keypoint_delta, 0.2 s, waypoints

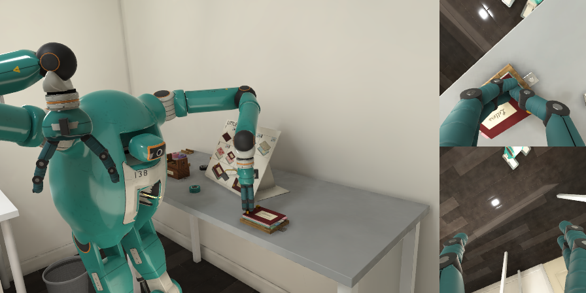R -306 214 656, 1 100 0, 96 -1 28, 126, tips 0 -75 146, 12 74 147, -12 74 147. L 66 487 1085, 0 100 0, 0 0 100, 0, tips 0 4 142, 12 -1 143, -12 -10 146. Base. Camera 539, -1 24 97, 100 6 0

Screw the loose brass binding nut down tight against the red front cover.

R501500500i500500500m500500500 L502501500499499501499499501t500500499i500497501m500503497 B500500500
